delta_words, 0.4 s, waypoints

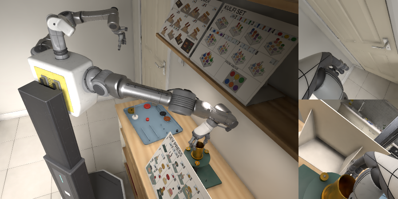R 289 898 786, 0 100 -1, -95 0 -33, 48, tips 13 18 134, 26 83 136, 7 82 135, -11 43 65. L -205 595 1514, 0 100 0, -16 0 -99, 104, tips 9 10 133, 25 -112 135, 6 -113 135, -11 -113 131. Base. Camera 1083, 0 59 81, 100 -1 0

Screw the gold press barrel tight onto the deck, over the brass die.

R cw 52 close 14t502525495i498487497m500486496r500501496 L left 1 away 1 B500500500
